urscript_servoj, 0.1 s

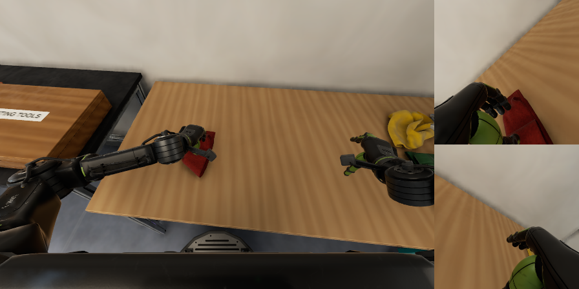R joints -6 112 -37 138 -3 -57 125, 373 -437 936, 31 -15 -94, 85 -40 35, 96, tips 15 -12 123, 21 105 124, 4 106 125, -12 107 122, -28 105 102. L joints 50 38 -75 122 15 -74 66, 456 65 878, 19 -6 -98, -94 27 -20, 41, tips 15 -19 124, 21 -75 125, 4 -75 125, -12 -76 122, -28 -77 109. Torso joints 430. Base. Head 0 54. Camera 94 -2 1389, 58 0 -81, 0 -100 0
servoj([-0.0969, 1.9517, -0.6483, 2.4012, -0.0488, -0.9975, 2.1792]) # right
rq_move(0) # right
set_thumb([0.015, -0.012, 0.123]) # right
set_index([0.021, 0.105, 0.124]) # right
set_middle([0.004, 0.106, 0.125]) # right
set_ring([-0.012, 0.107, 0.122]) # right
set_little([-0.028, 0.105, 0.102]) # right
servoj([0.8775, 0.6702, -1.3008, 2.1311, 0.2672, -1.2888, 1.1454]) # left
rq_move(145) # left
set_thumb([0.015, -0.019, 0.124]) # left
set_index([0.021, -0.075, 0.125]) # left
set_middle([0.004, -0.075, 0.125]) # left
set_ring([-0.012, -0.076, 0.122]) # left
set_little([-0.028, -0.077, 0.109]) # left
set_torso([0.430])
set_base([0.000, 0.000, 0.0000])
set_head([-0.0014, 0.9483])

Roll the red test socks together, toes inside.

servoj([-0.0981, 1.9505, -0.6469, 2.3993, -0.0479, -0.9965, 2.1780]) # right
rq_move(1) # right
set_little([-0.028, 0.104, 0.102]) # right
servoj([0.7786, 0.7216, -1.3282, 2.2154, 0.0403, -1.2578, 1.2177]) # left
rq_move(144) # left
set_little([-0.028, -0.078, 0.109]) # left
